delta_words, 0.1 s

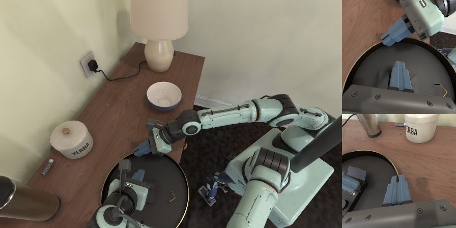R -79 569 244, -76 61 -21, -26 0 96, 4. L -61 546 155, 16 73 66, 97 0 -25, 0. Camera 626, 6 80 59, 100 -7 0

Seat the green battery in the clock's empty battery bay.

R down 4 tipaway 0 close 4 L down 8 near 1 tipnear 1
